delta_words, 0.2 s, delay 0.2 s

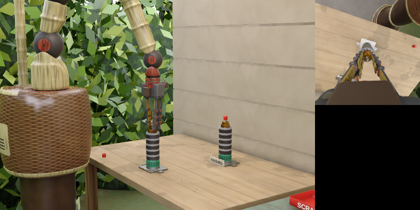R -25 383 1939, -2 100 0, -77 -1 63, 27. Base. Camera 581, 0 15 99, 100 1 0

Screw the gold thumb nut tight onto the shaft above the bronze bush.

R right 2 cw 17 tipright 1 close 6 B500500500
